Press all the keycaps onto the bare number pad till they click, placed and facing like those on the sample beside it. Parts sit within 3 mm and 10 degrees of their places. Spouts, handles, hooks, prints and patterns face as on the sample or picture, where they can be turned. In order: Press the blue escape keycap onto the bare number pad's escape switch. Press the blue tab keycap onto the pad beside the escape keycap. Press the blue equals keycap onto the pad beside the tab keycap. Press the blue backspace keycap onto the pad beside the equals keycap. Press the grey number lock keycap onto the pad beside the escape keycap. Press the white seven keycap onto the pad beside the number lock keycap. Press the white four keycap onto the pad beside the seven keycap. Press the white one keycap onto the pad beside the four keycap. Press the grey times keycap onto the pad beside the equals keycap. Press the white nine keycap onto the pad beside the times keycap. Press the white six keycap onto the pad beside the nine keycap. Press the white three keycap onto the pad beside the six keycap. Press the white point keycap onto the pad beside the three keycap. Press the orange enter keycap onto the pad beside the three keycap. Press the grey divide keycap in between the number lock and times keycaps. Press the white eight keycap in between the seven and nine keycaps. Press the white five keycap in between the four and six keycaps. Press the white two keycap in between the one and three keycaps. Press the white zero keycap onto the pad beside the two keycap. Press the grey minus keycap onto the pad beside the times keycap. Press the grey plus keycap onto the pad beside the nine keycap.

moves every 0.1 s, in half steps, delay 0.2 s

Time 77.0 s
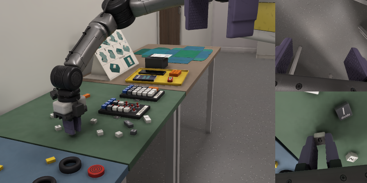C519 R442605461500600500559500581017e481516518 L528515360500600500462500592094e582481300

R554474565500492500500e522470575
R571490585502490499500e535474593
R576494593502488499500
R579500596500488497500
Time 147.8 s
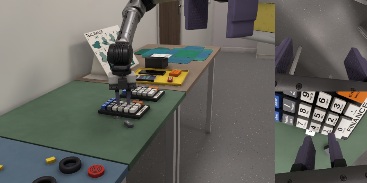C519 R482597497499600500599500511026e502506559 L528515360500600500462500592094e582482300

R513532453499474498500
R506532481500488500500
R501528494
R500518500
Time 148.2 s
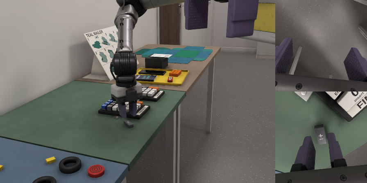C519 R487603478500600500589500546026e492511546 L528515360500600500462500592094e582481300

R500508500500500500500
hold
hold
R498500504500502500500
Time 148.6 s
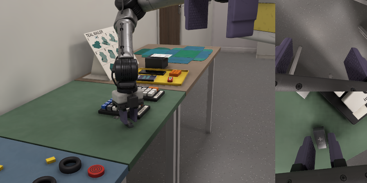C519 R487607477500600500588500548026e491513544 L528515360500600500462500592094e582482300

R499504506
R498508504500502500500
R498512501500502500485
R500510500
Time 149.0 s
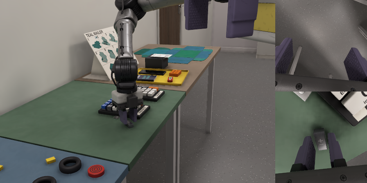C519 R487607478500600500588500547026e492513544 L528515360500600500462500592094e582482300

hold
hold
hold
hold
